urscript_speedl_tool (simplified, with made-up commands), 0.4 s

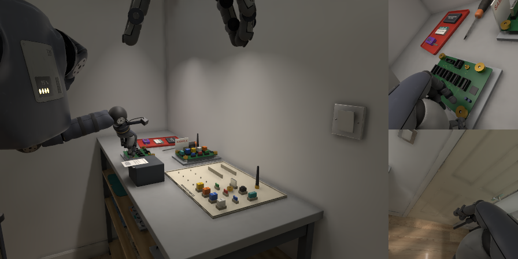R -9 -39 303, 0 100 0, 100 0 6, 96, tips 15 -12 123, 21 106 124, 4 106 125, -13 107 122, -28 104 102. L -278 362 1126, 1 100 0, -6 0 -100, 14, tips 16 -26 124, 15 -68 125, 7 -43 72, -10 -40 63, -22 -40 57. Base. Camera 414, 0 21 98, 100 0 0

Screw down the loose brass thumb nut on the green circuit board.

right: speedl(in_tool([0.000, 0.000, 0.000, 0.00, 0.00, 0.00]), a=5)
right: rq_move(0)
right: set_thumb([0.000, 0.000, 0.000])
right: set_index([0.000, 0.000, 0.000])
right: set_middle([0.000, 0.000, 0.000])
right: set_ring([0.000, 0.000, 0.000])
right: set_little([0.000, 0.000, 0.000])
left: speedl(in_tool([-0.002, 0.002, 0.012, -0.01, 0.00, -1.34]), a=5)
left: rq_move(215)
left: set_thumb([0.000, 0.000, 0.000])
left: set_index([0.000, 0.000, 0.000])
left: set_middle([-0.002, -0.002, 0.005])
left: set_ring([0.000, 0.000, 0.006])
left: set_little([0.001, 0.001, 0.003])
set_base([0.000, 0.000, 0.000])
